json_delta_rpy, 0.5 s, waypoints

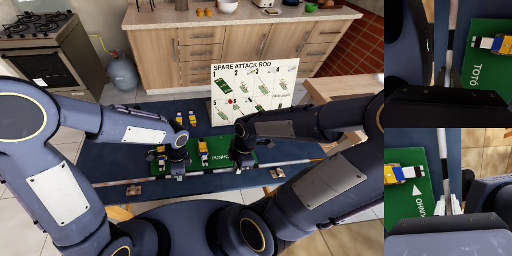R 262 -218 45, -21 1 -98, -98 1 21, 14. L 264 11 45, -20 1 -98, 98 -2 -20, 14. Base. Camera 44 -10 637, 60 -8 -80, -13 -99 0

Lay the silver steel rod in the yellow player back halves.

{"right": {"position": {"x": 106.4, "y": -0.6, "z": 9.7}, "rotation": {"roll": -0.1, "pitch": -0.1, "yaw": 0.0}, "grip": 0.00}, "left": {"position": {"x": 105.8, "y": -0.5, "z": 9.9}, "rotation": {"roll": -0.3, "pitch": 0.3, "yaw": -0.2}, "grip": 0.00}, "base": {"forward": 0.0, "left": 0.1, "turn_left": 0.0}}
